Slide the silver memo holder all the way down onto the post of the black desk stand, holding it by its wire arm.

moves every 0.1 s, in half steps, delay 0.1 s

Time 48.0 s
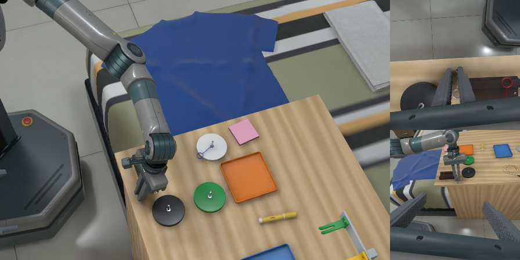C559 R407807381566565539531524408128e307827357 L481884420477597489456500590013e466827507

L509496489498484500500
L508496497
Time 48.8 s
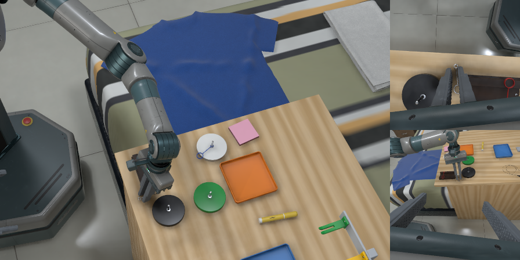C559 R407807381566565539531524408128e307827357 L484884420478597486447500585013e467826508

hold
hold
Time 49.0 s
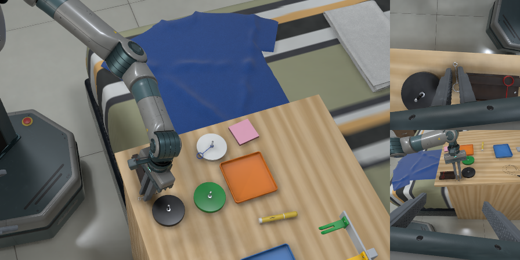C559 R407807381566565539531524408128e307827357 L485883420478597486447500585013e467826508

L500498504500502500500
L500500504500506500500
L500502504500512500500
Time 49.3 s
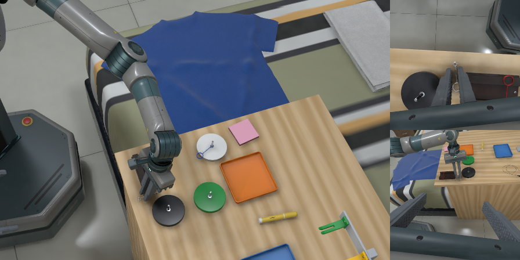C559 R407807381566565539531524408128e307828357 L485883420478597486447500585013e467826508

L498504504
L498504504498508500500
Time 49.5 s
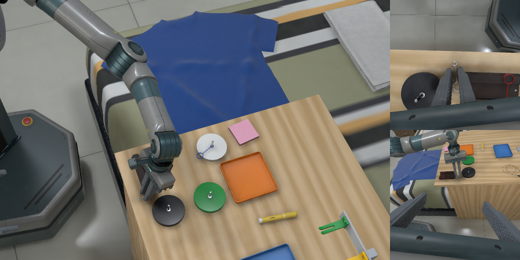C559 R407807381566565539531524408128e307828357 L485884420477597487450500587013e467826508

L498506504
hold
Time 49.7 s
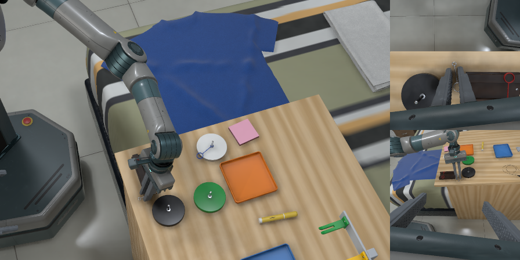C559 R407807381566565539531524408128e307827357 L485884420477597487452500588013e467825507

L500498504500500500500
hold
hold
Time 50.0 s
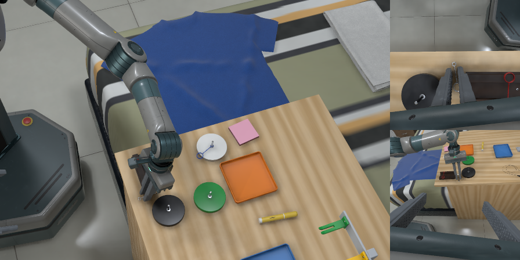C559 R407807381566565539531524408128e307827357 L485884420477596487452501588013e467826508

hold
hold
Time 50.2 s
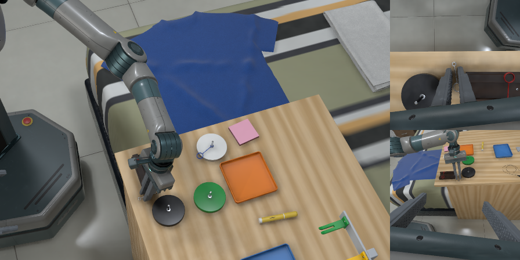C559 R407807381566565539531525408128e307828357 L485884420477596487452500588013e467825508

hold
L498498502500500500493
hold
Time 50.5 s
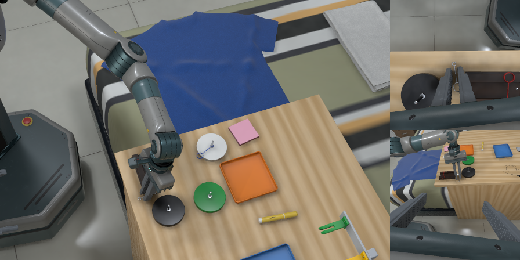C559 R407807381566565539531524408128e307828357 L485884421477596487452500588011e467825508

hold
hold
L500498502500500500495
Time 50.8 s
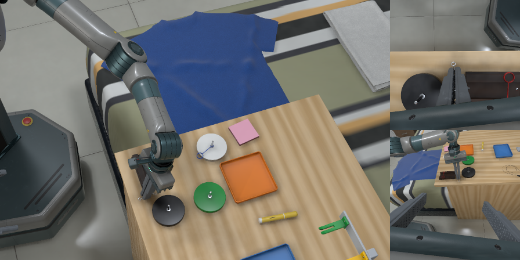C559 R407807381566565539531524408128e307827357 L485884421477596487452500588003e467825507

hold
L500496502
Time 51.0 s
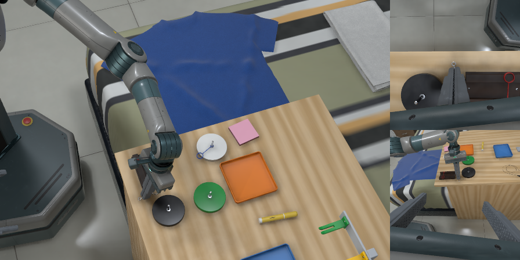C559 R407807381566565539531524408128e307828357 L485884420477596487452500588000e467825507

L500486502
L500472502
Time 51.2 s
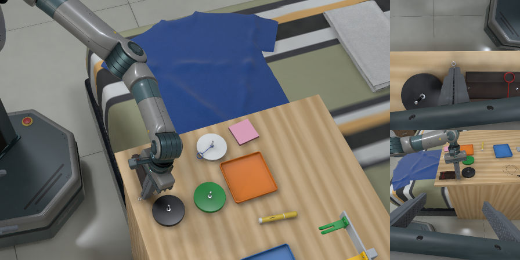C559 R407807381566565539531524408128e307828357 L485884420477597488452500588000e467825507

L502454500498492498500
L506442498500484498500
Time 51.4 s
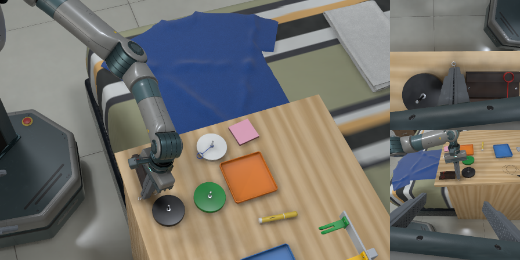C559 R407807381566565539531525408128e307828357 L485883420477597488452500588000e467825507

L512438497500476500500
L518442493500474500500
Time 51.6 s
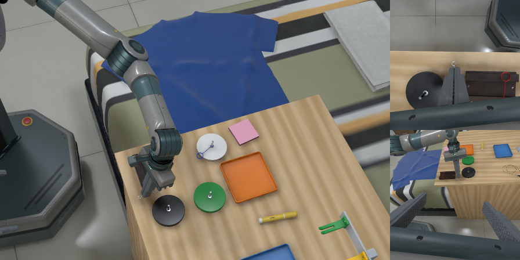C559 R407807381566565539531525408128e307827357 L486879420478597487449500586000e468823508

L520454493500476502500
L518468493500482500500
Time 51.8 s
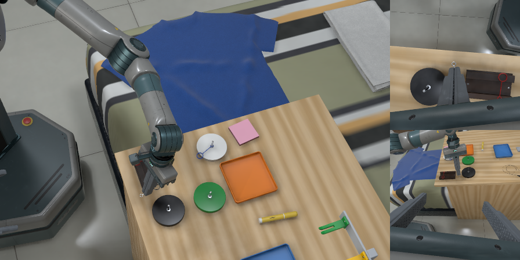C559 R407807381566565539531524408128e307827357 L487874419479597485443500582000e469821508

L512482497500488500500
hold
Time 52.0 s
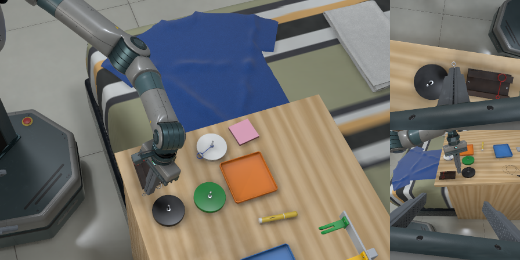C559 R407807381566565539531524408128e307827357 L489871419479597484438500579000e470820507

hold
hold
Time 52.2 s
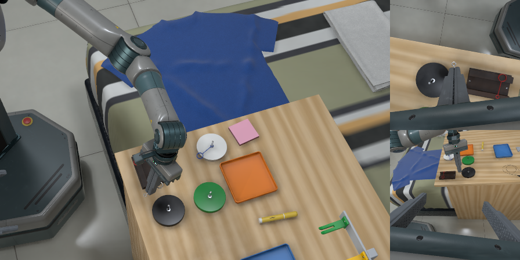C559 R407807381566565539531524408128e307828357 L489870418480597484437500577000e470819507

hold
L504494500500494500500
L510492499500486500500
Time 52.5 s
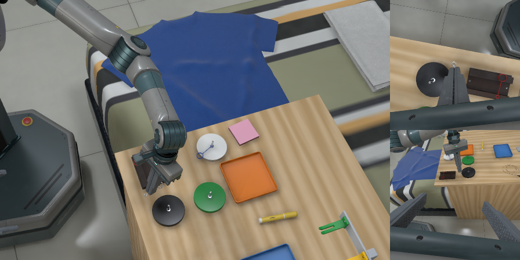C559 R407807381566565539531524408128e307827357 L490870418480597484436500577000e470819507

L518490497500476498500
L524490496502470498500
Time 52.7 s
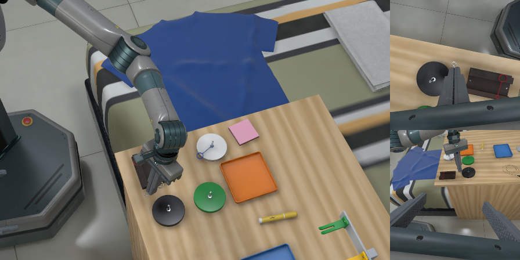C559 R407807381566565539531524408128e307827357 L490870418481597483434500575000e470819507

L530490494504464498500
L535492490504458498500
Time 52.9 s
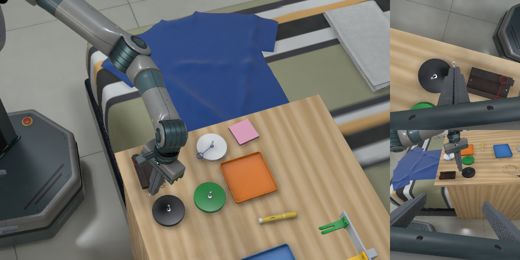C559 R407807381566565539531524408128e307827357 L492869418482597482429500570000e470818507

L537494488504456496500
L539496488502454496500
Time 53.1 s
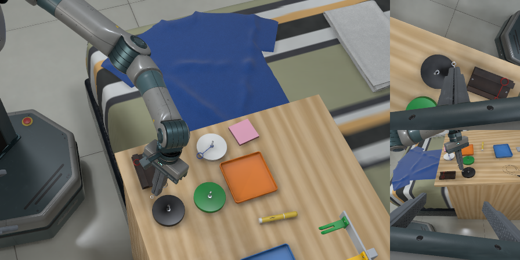C559 R407807381566565539531524408128e307827357 L495869417484597482422499562000e470817506

L537498488502456496500e492490475
L537504490504456496500e486492473
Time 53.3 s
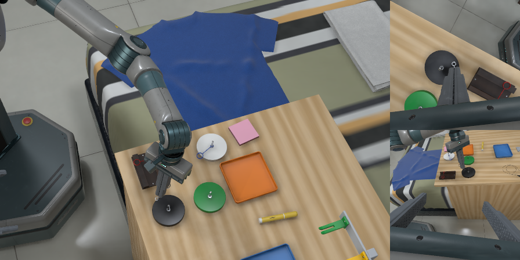C559 R407807381566565539531524408128e307827357 L498869415488597481415499552000e470816505

L531506490504460496500
L524508494502466496500
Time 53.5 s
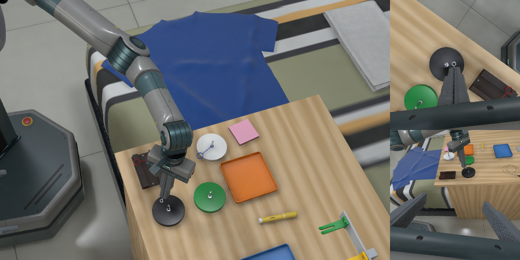C559 R407807381566565539531524408128e307828357 L501869414491598481409499541000e469815503

L516508495502476498500
L510508499500484498500
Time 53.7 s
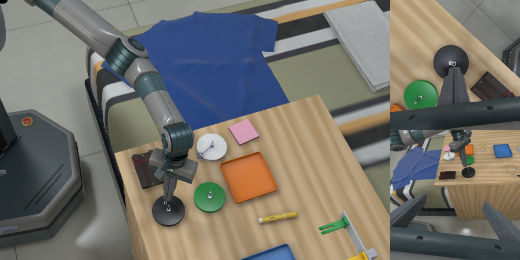C559 R407807381566565539531524408128e307827357 L503870413493598481405500531000e468815501

L506504500500490498500
hold
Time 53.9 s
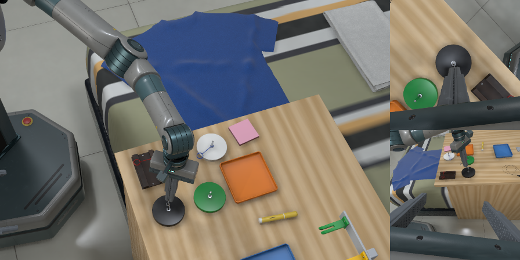C559 R407807381566565539531524408128e307827357 L504871413495598481404500526000e468815501

hold
hold
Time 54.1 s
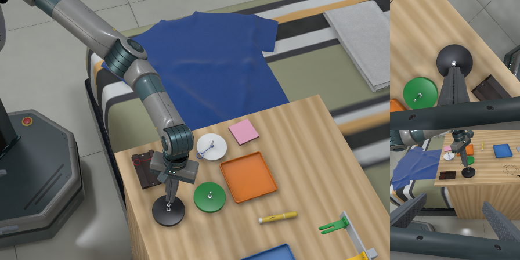C559 R407807381566565539531524408128e307827357 L505871413496598481403500524000e468815501

hold
L498500504
hold
L498502504
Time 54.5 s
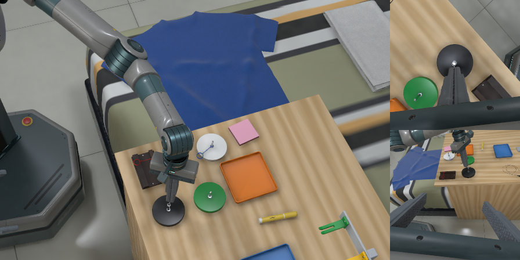C559 R407807381566565539531524408128e307827357 L505871413496598481403501524000e468815501

L498502504
L498504504
